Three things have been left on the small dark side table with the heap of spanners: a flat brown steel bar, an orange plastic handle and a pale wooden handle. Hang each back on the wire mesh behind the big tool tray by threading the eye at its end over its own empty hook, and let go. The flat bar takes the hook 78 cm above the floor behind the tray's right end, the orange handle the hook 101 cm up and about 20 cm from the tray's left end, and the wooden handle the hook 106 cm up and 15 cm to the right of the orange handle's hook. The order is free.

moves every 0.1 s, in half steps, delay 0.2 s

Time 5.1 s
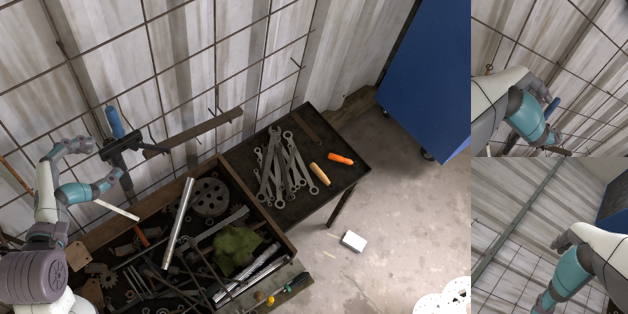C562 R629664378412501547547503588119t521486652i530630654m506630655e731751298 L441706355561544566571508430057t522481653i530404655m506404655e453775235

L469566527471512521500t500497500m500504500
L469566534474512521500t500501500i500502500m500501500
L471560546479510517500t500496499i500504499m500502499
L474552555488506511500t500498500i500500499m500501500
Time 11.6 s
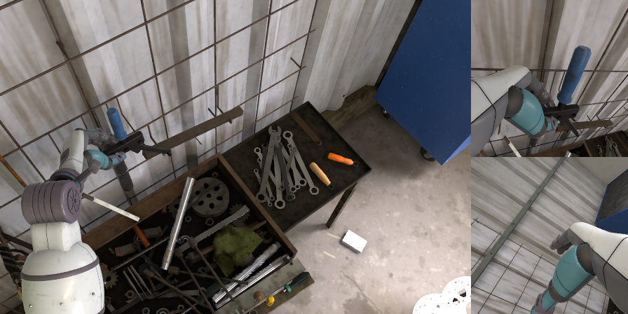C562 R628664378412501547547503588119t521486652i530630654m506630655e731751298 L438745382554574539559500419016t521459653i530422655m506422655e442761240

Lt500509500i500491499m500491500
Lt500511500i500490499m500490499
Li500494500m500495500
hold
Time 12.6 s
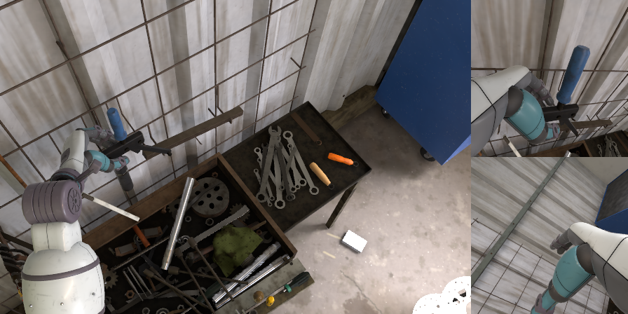C562 R629664378412501547547503588119t521486652i530630654m506630655e731751298 L439745382554574539558500419040t521472653i530412655m506412654e442761240

L479478481
L466466472
L461462468
L460462470
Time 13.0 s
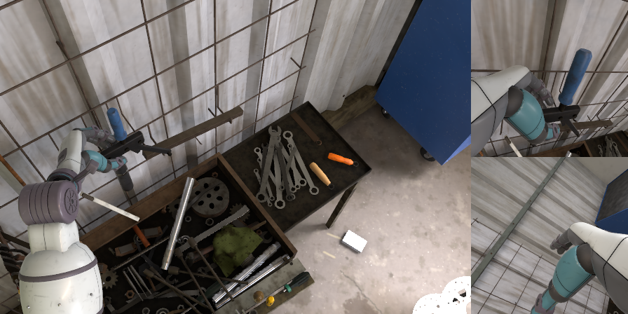C562 R629664378412501547547503588119t521486652i530630654m506630655e731751298 L436743380554574539558500419040t521472653i530412655m506412654e442761240

L459462472
L465464466
L479470456
L503482446
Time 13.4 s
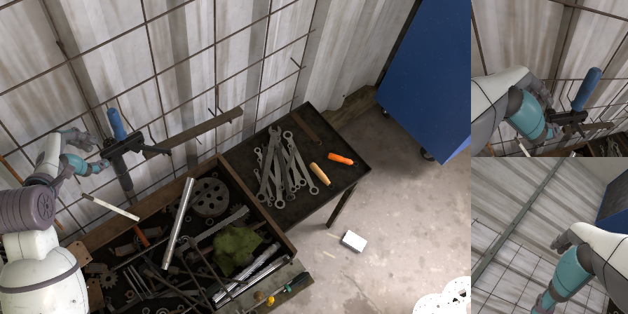C562 R629664378412501547547503588119t521486652i530630654m506630655e731751298 L427735374554574539559500419040t521472653i530412655m506412654e441759239

L529494440
L552504436
L563508434
L562510438
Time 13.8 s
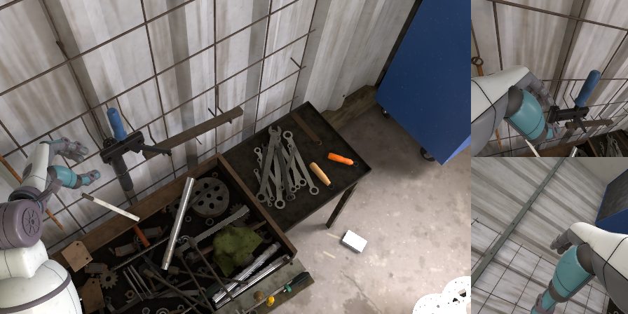C562 R628664378412501547547503588119t521486652i530630654m506630655e731751298 L429732363554574540559501419040t521472653i530412655m506412654e444764233

L554508447
L543506459
L533506469
L520504482
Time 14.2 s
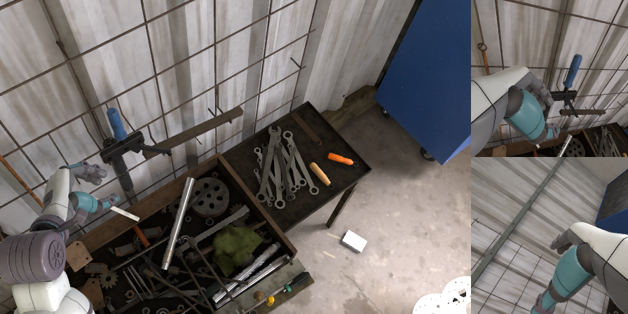C562 R629664378412501547547503588119t521486652i530630654m506630655e731751298 L439733352553574540559501419040t521472653i530412655m506412654e449770227

hold
L501500498
hold
hold
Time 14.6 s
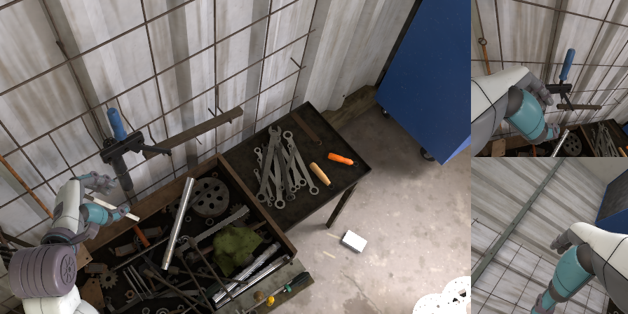C562 R629664378412501547547503588119t521486652i530630654m506630655e731751298 L444734347554574540559501419040t521472653i530412655m506412654e452772224

L522504510501506503500t500498500i500502500m500502500
L547510520500514507500i500501500m500501500
L572514530501520513500t501493499i500504499m500502499e494494505
L588516534503524514500t500499500i500502500m500502500e493492507
L600520538504528515500t500497500i500503500
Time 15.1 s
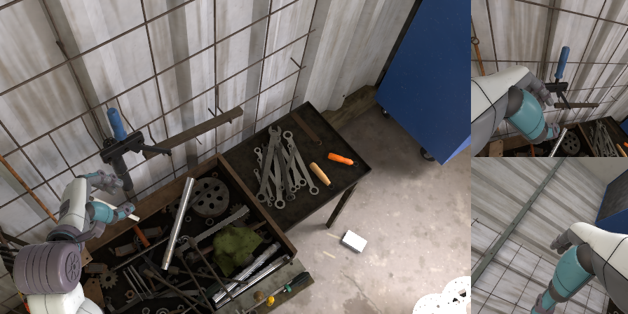C562 R628664378412501547547503588119t521486652i530630654m506630655e731751298 L450735350554576536554502416037t521470653i530413654m506413654e451772225

L605522541503530517500t500502501i500499501m500500501
L607522542503532517500i500499500
L609522543503532517500
L607526545506530516500
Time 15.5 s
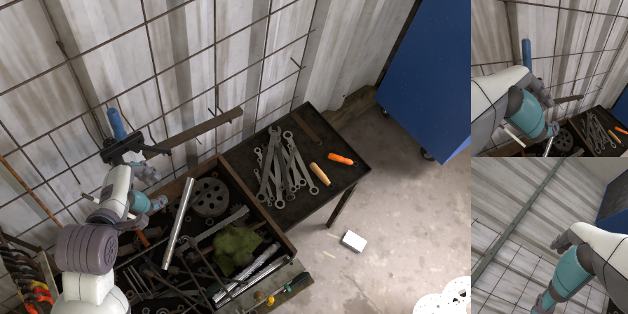C562 R629664378412501547547503588119t521486652i530630654m506630655e731751298 L467739356552581529538508408032t522468653i530415655m506415655e450770227

L605530546506530516500
L602538546504530515500
L598544548503530517500
L594554550503528517500
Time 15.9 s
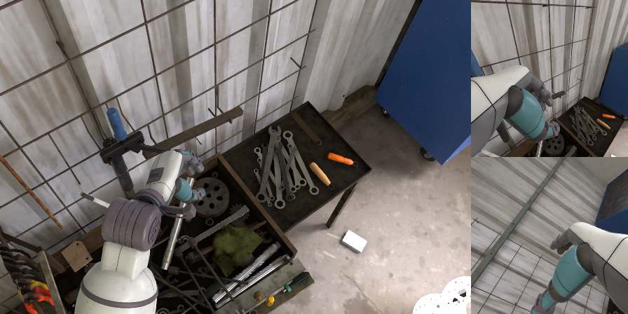C562 R629664378412501547547503588119t521486652i530630654m506630655e731751298 L491745365546587519513515402035t522469653i530414654m506414655e444764237

L588560551504528515500
L586564552505528513500
L586564552505526513500
L584564551504526512500
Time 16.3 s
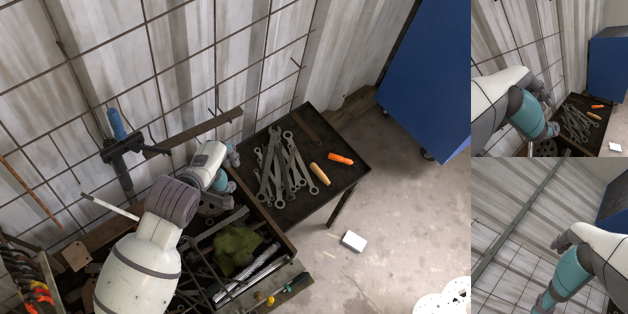C562 R628664378412501547547503588119t521486652i530630654m506630655e731751298 L508755373540591513494516402035t522469653i530414654m506414655e440757246

L580562550504524512500
L570556546504522512500e491456579
L562550540505520511500
L557550537503518509500e530538562
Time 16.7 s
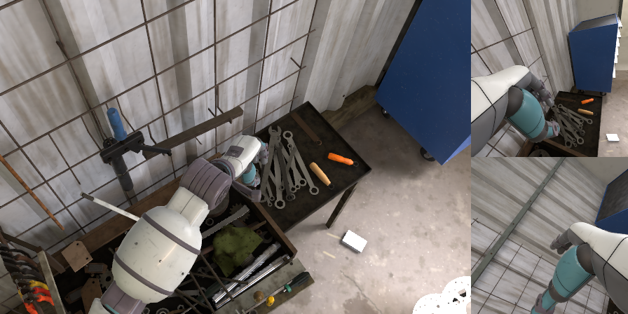C562 R628664378412501547547503588119t521486652i530630654m506630655e731751298 L526769383532595507472516405035t522469653i530414654m506414655e436745265

L564560542503520509500e554578566
L571570549504522512500
L570578553504524512500
L567582554504524512500
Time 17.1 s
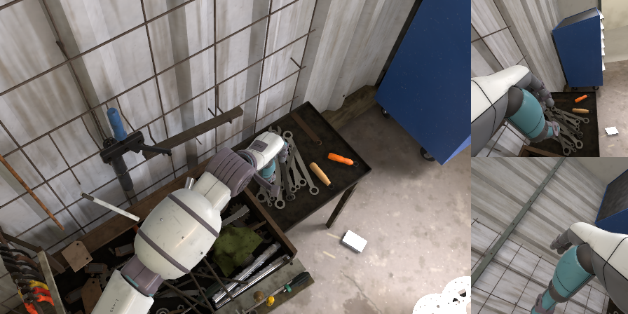C562 R628664378412501547547503588119t521486652i530630654m506630655e731751298 L537779390526596505460516410035t522469653i530414654m506414655e442752275

L562586550504522512500
L560588551504520512500
L558588550504520512500
L559588553504520512500
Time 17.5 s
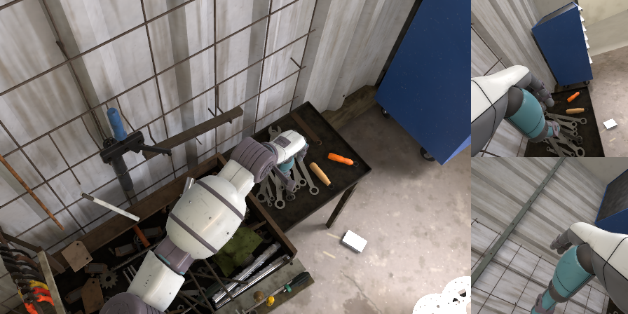C562 R629664378412501547547503588119t521486652i530630654m506630655e731751298 L550795400518598503444513418035t522469653i530414654m506414655e455765290

L559588553504520512500
L557590551504520512500
L558590550504522512500
L558588550505522511500
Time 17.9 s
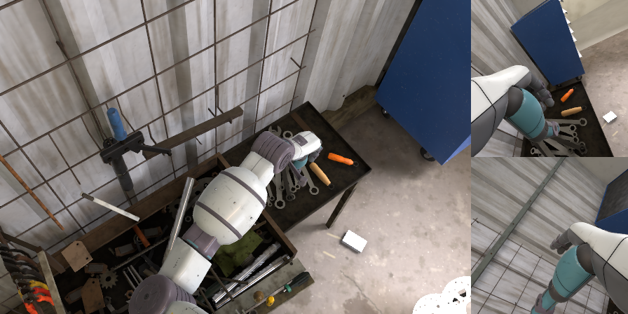C562 R628664378412501547547503588119t521486652i530630654m506630655e731751298 L563815411509600503430508429035t522469653i530414654m506414655e474775304

L557588551505520511500
L555590550504518512500
L550588547503516509500
L542584541503512507500
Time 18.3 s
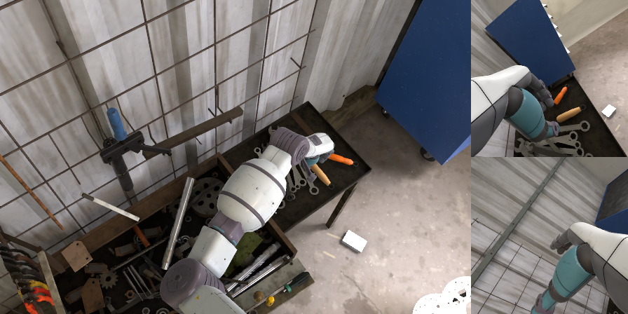C562 R628664378412501547547503588119t521486652i530630654m506630655e731751298 L574831420503600504421505439035t522469653i530414654m506414655e486779311

L529576532502506504500
L523568523
L515550517
L509538511
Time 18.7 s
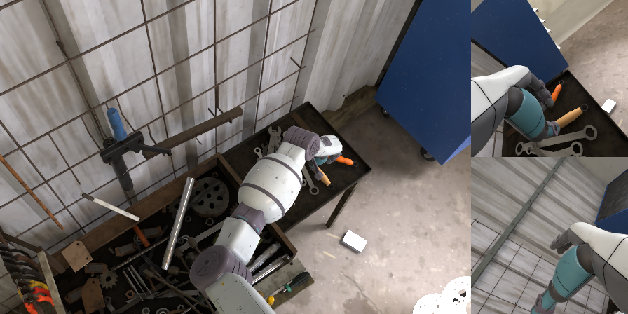C562 R629664378412501547547503588119t521486652i530630654m506630655e731751298 L583850429498600504415501447035t522469653i530414654m506414655e504782320

L504520508
hold
hold
hold
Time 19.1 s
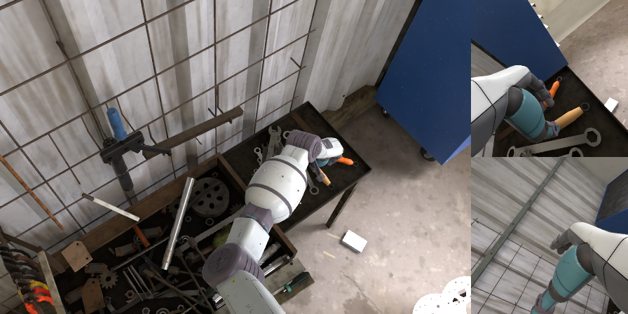C562 R629664378412501547547503588119t521486652i530630654m506630655e731751298 L585856431498600505416501446035t522469653i530414654m506414655e507783321

hold
L498522496500496500500
L496542495500494500500
L496550492500492500500
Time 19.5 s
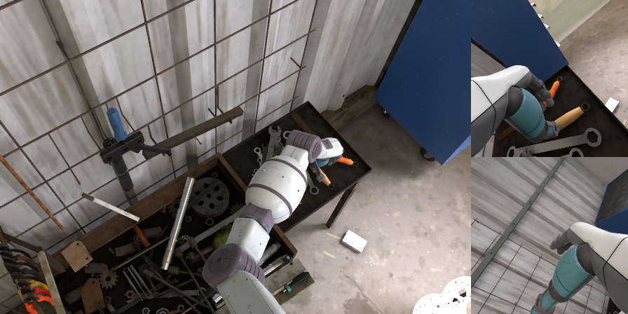C562 R629664378412501547547503588119t521486652i530630654m506630655e731751298 L585856431498600505416501446035t522469653i530414654m506414655e508784321

L497536498
L498520499502496501500
hold
L500500500
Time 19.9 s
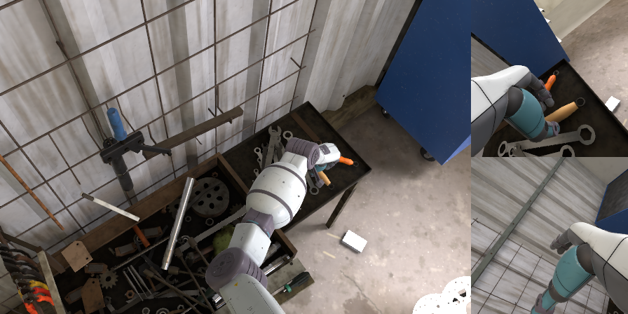C562 R629664378412501547547503588119t521486652i530630654m506630655e731751298 L585864430498600505418501443035t522469653i530414654m506414655e509786319

hold
hold
L500502500
L500504500
L500508500
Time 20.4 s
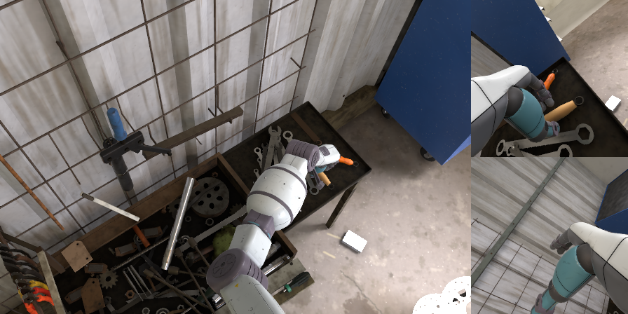C562 R628664378412501547547503588119t521486652i530630654m506630655e731751298 L585865430498600505419501442035t522469653i530414654m506414655e509786318

L500508500
L500508500
L500506500
L500508500
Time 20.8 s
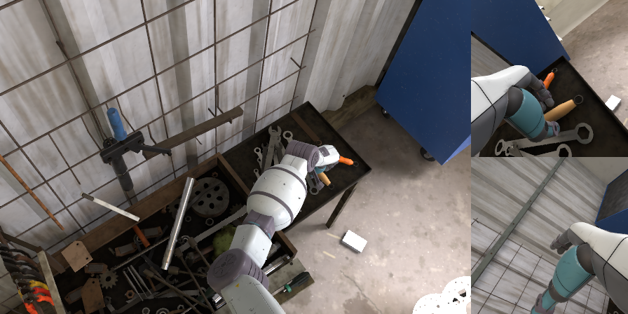C562 R629664378412501547547503588119t521486652i530630654m506630655e731751298 L585866430497600505419501442035t522469653i530414654m506414655e510787318

L503508499
L503508499
L500508500
L500500500
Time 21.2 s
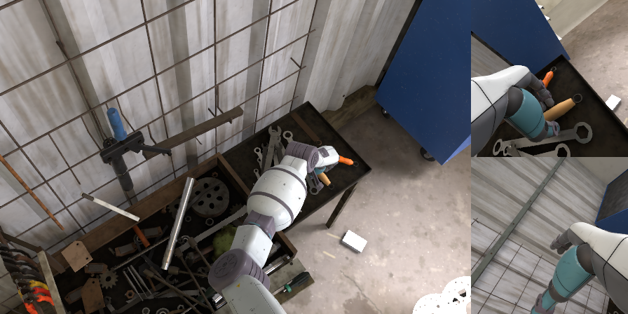C562 R628664378412501547547503588119t521486652i530630654m506630655e731751298 L585868430498600505419501442034t522469653i530414654m506414655e511787318

hold
hold
hold
hold
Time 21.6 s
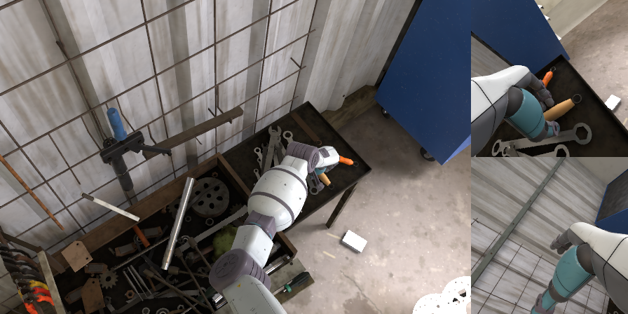C562 R629664378412501547547503588119t521486652i530630654m506630655e731751298 L585868430497600505419501442035t522469653i530414654m506414655e511787319

Lt499500500
hold
hold
L498502499
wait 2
Lt500502499
hold
Lt500502500
Lt500500501i500501501m500503500
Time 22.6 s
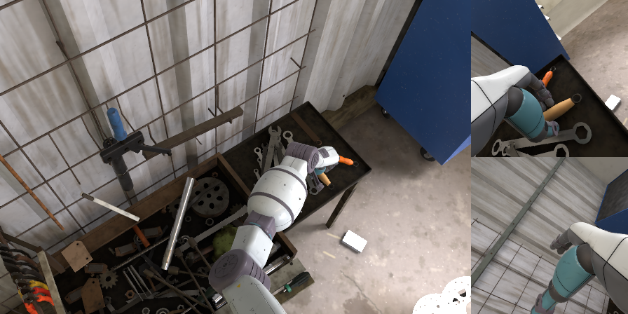C562 R629664378412501547547503588119t521486652i530630654m506630655e731751298 L585868430497600505419501442034t521469652i530414654m506414655e511787318

Lt500498501i500504501m500506500
Lt500496500i500505500
Lt500495500i500508499m500506499
Lt500496500i500507499m500506499
Lt500496500i500506500m500505500
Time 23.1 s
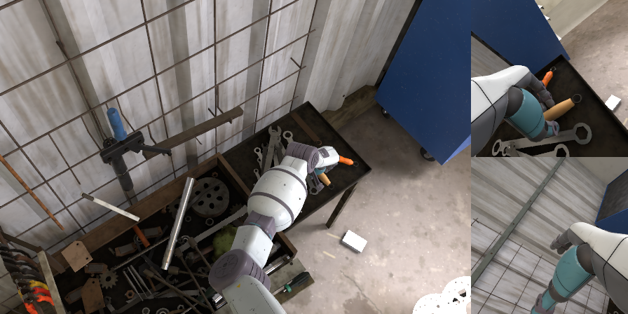C562 R629664378412501547547503588119t521486652i530630654m506630655e731751298 L585868430498600505419501442029t521467653i530417655m506419655e511787318

Lt500499500i499500500m499500500
Lt501489497i500506498m500502498
Lt502479494i500512496m500505497
Lt503474491i500516494m501508496
